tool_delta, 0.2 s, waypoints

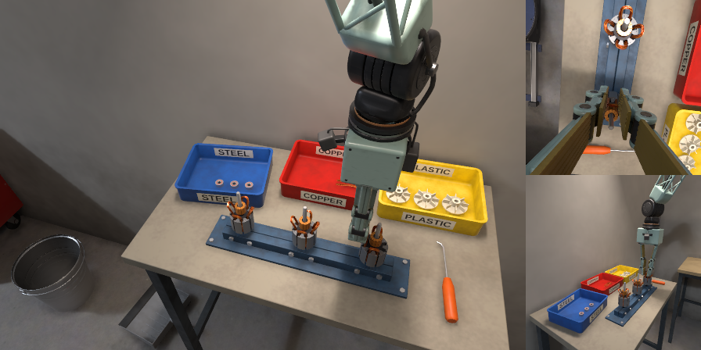R 147 564 433, 0 100 1, 33 0 94, 18. Base. Camera 701, -4 69 72, 100 6 0

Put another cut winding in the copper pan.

R501506450500499500482 B500500500
